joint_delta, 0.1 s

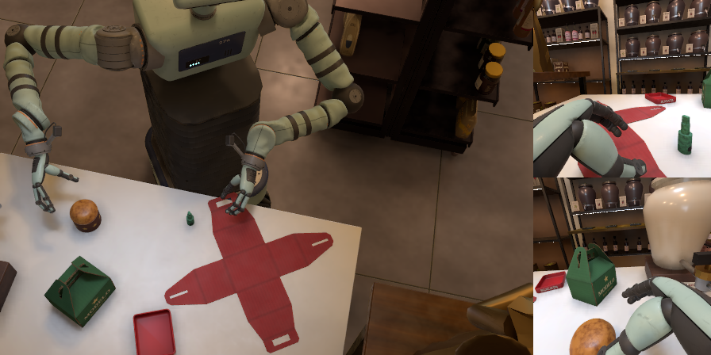R joints -45 48 54 134 80 -44 82, 340 -489 116, 60 47 -65, 61 -79 -1, 81, tips 13 -10 103, 18 89 104, 3 90 105. L joints 62 34 -66 115 15 -59 128, 492 -100 49, 14 -75 -64, -96 7 -29, 43, tips 13 -11 104, 18 -67 105, 4 -67 105. Torso joints 149. Base. Camera 1199 -360 1581, -42 22 -88, 40 92 4

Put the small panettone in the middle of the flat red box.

R510501486497491502497500i500500500 L499496496504494476520501t500500500m500500500 T499 B500500500
